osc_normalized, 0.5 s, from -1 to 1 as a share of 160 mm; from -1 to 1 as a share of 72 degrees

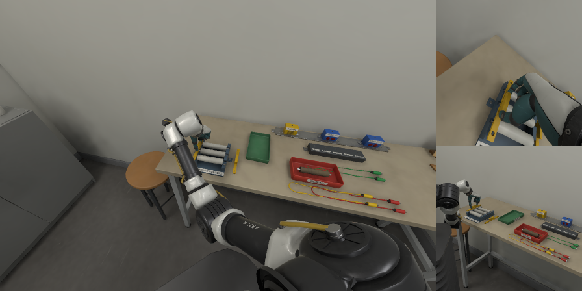R 593 -243 921, 0 0 -100, 73 -68 0, 30, tips 15 16 124, 15 75 125, 6 45 62, -10 42 56, -22 42 51. Base. Head -30 42. Camera 86 -44 1440, 61 -37 -70, -50 -87 2

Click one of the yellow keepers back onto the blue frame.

[-0.005, -0.002, -0.030, 0.000, 0.000, 0.000, 0.70, 0.000, 0.000, 0.000, 0.000, 0.000, 0.000, 0.000, 0.000, 0.000, 0.000, 0.000, 0.000, 0.000, 0.000, 0.000, 0.000, 0.000, 0.000, 0.000, 0.000]
